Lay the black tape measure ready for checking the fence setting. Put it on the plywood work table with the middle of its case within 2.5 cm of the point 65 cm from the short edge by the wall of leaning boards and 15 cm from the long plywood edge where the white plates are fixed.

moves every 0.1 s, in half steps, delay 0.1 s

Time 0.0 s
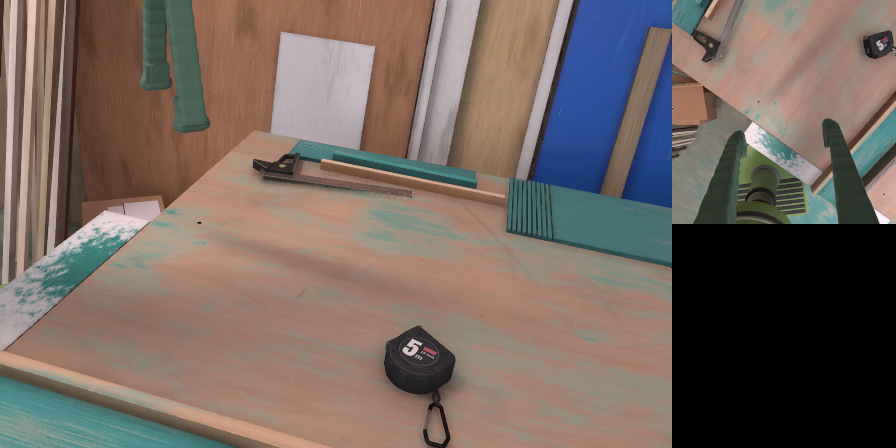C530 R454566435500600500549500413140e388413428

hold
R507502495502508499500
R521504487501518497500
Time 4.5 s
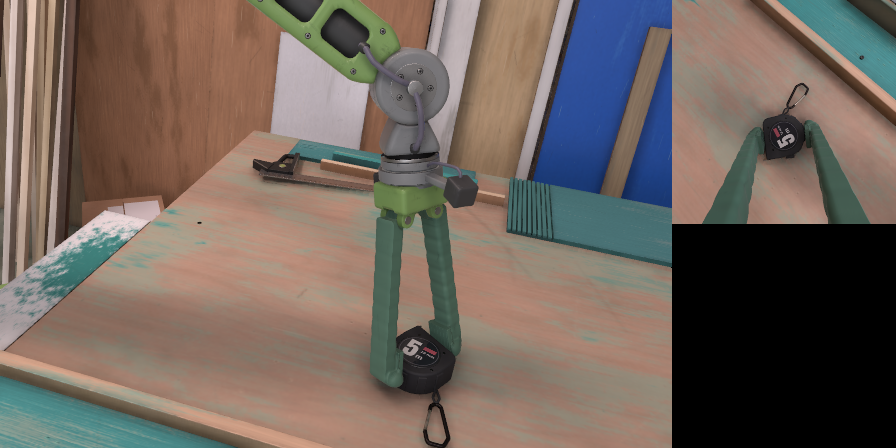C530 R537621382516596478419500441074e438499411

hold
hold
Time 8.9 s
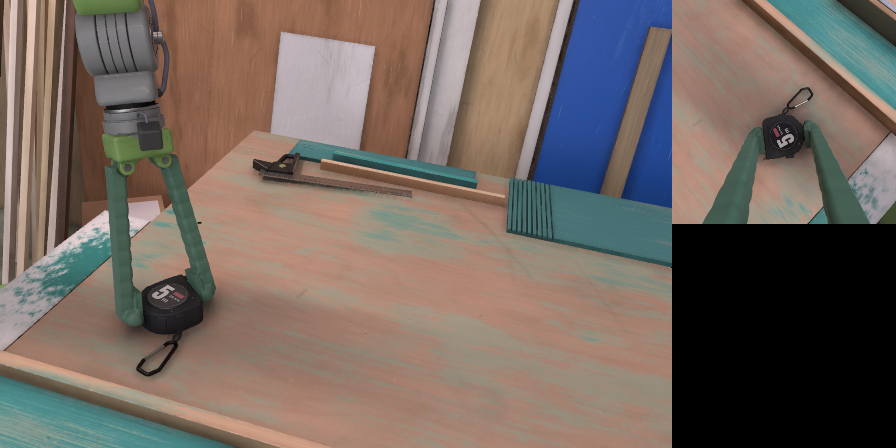C530 R457620401516596478419500441073e422447420

hold
hold
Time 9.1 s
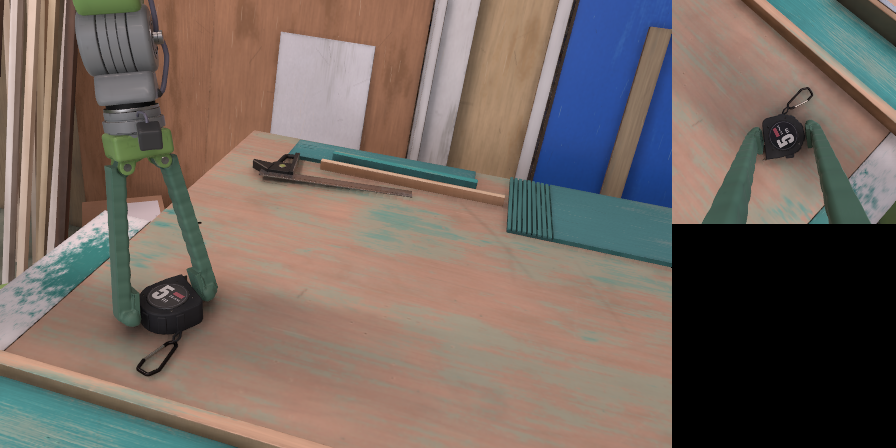C530 R457620401516596478419500441083e422447420

hold
R500500500500500500540
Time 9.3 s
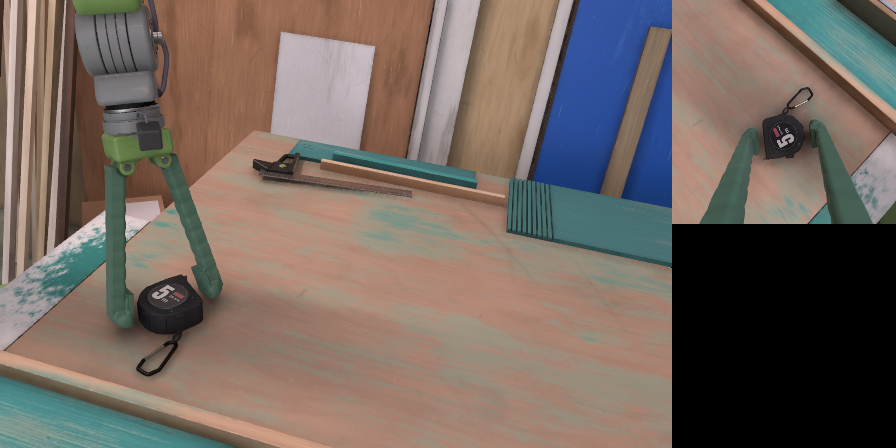C530 R457620401516596478419500441096e422447420

R500486500500500500540
R502466499500500500540
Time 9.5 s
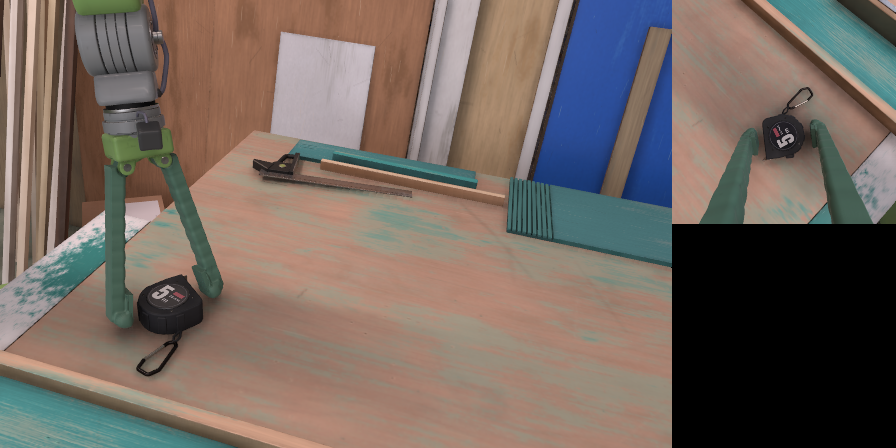C530 R457620401516596478419500441100e422447420

R500438500
R500418500
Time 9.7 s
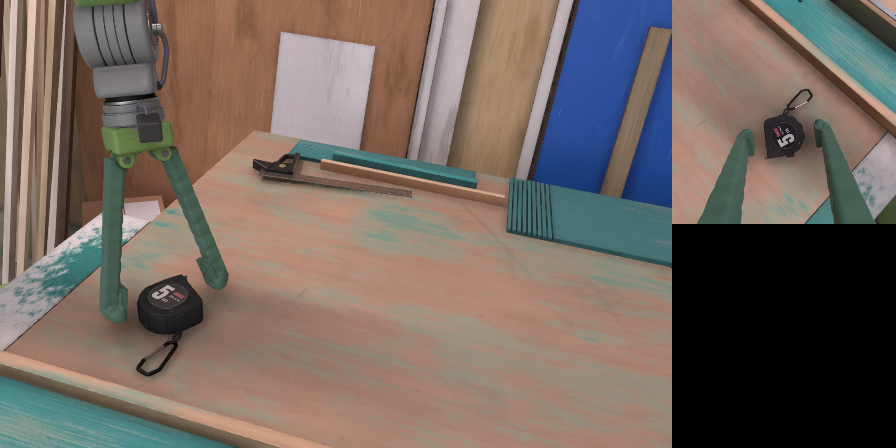C530 R457617401516596478419500441117e420444420

R500410500
R498416501
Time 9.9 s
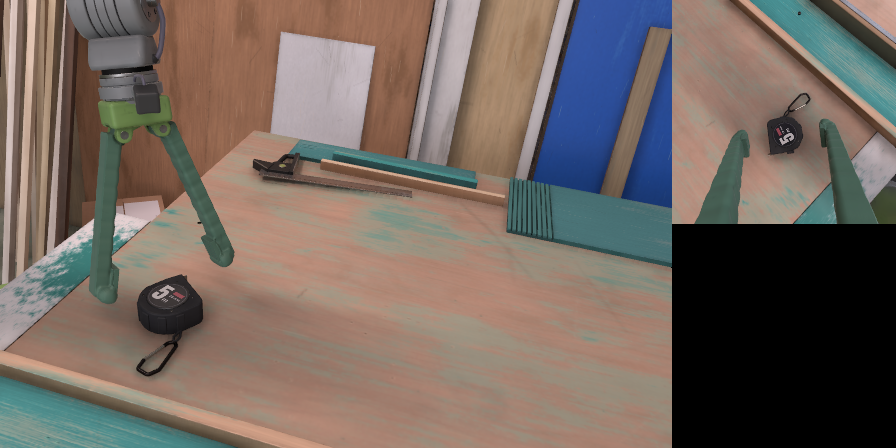C530 R458608401517596478419500441135e415436420

R498430501
R498448501
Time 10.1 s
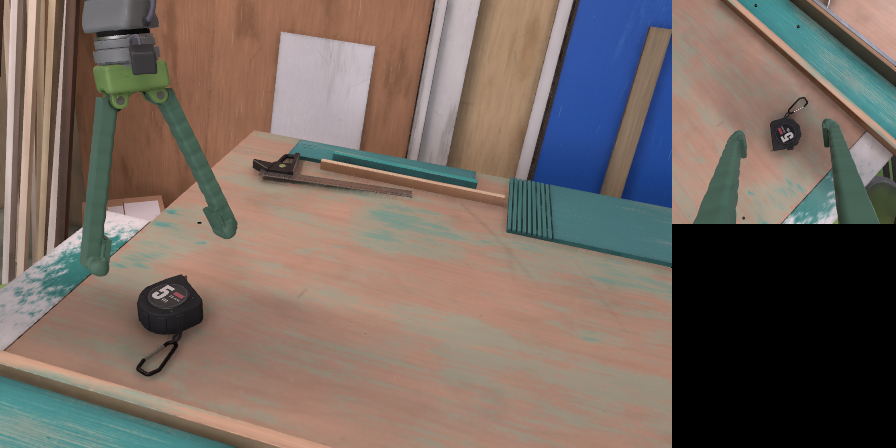C530 R458598401517596478419501441140e408429420

R500472500
R500492500
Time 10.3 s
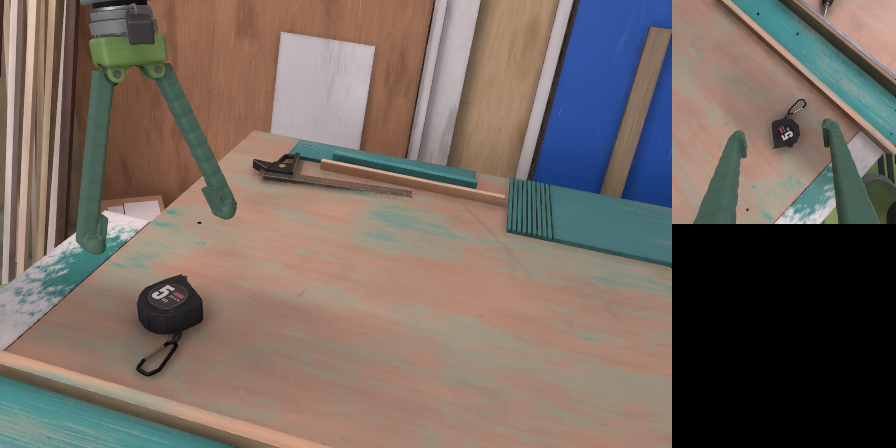C530 R457592401517596478419500441140e404424421

hold
hold
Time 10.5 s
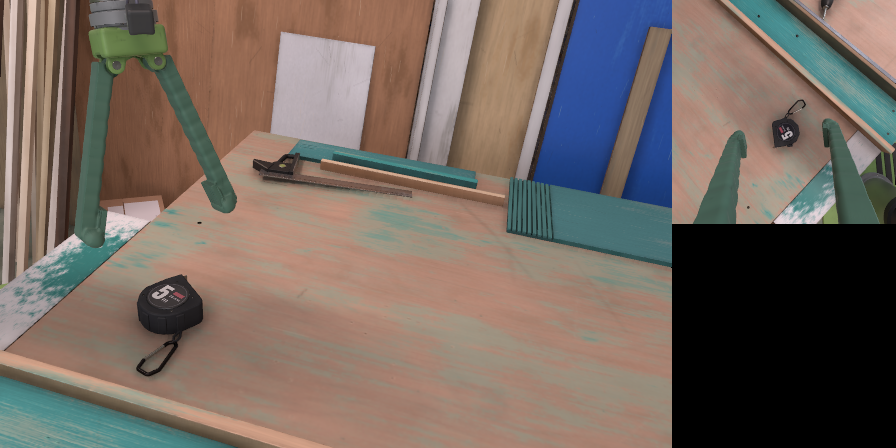C530 R457591401516596478419500441140e403424421

hold
hold
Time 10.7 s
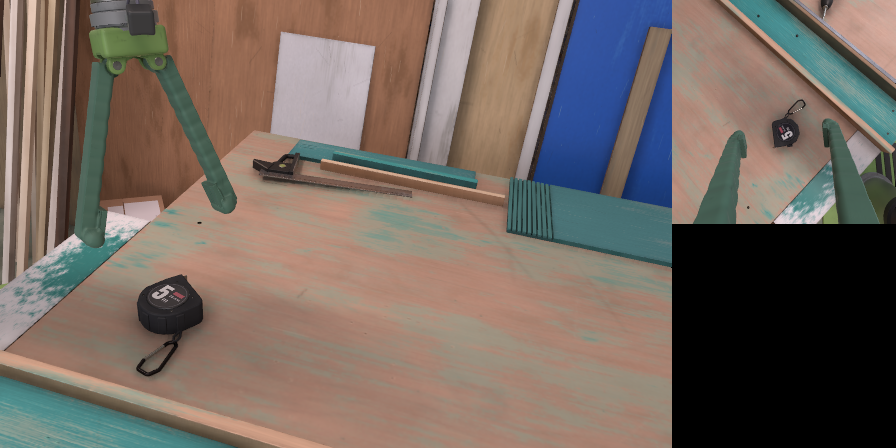C530 R457591401516596478419500441140e403424421

hold
hold
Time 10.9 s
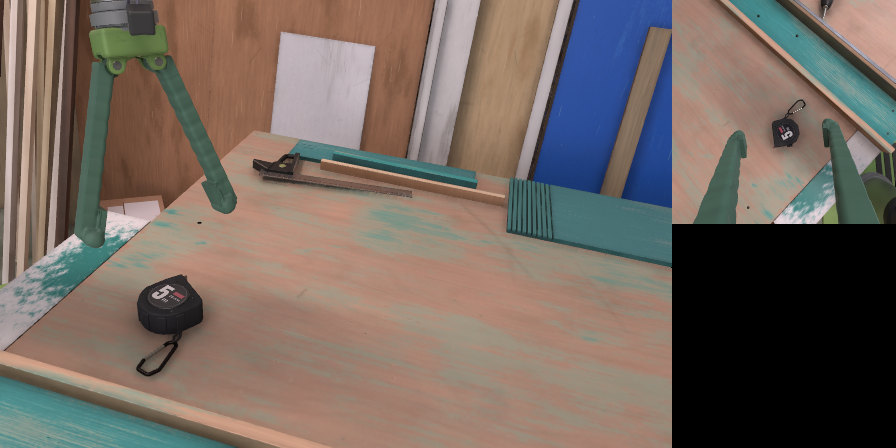C530 R457591401516596478419500441140e403424421

hold
hold
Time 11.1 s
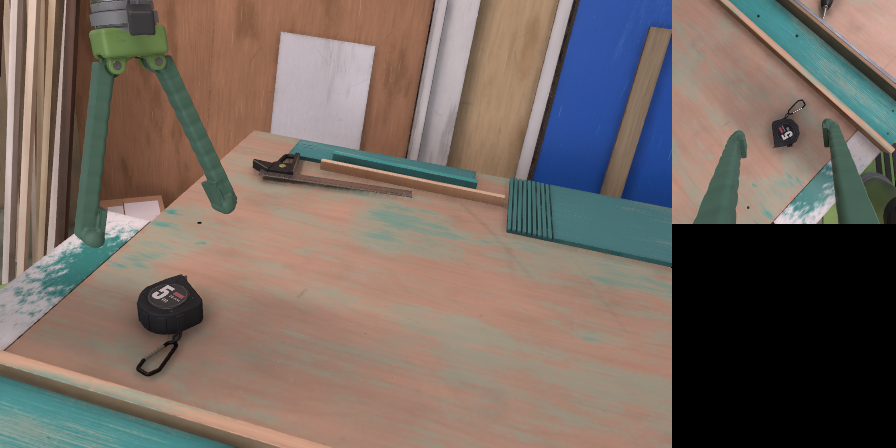C530 R457591401516596478419500441140e403424421

hold
hold
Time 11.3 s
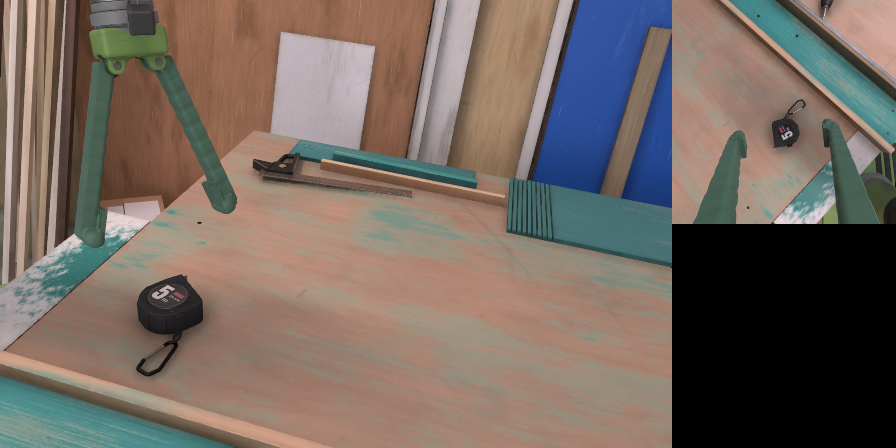C530 R457591401516596478419500441140e403424421

done
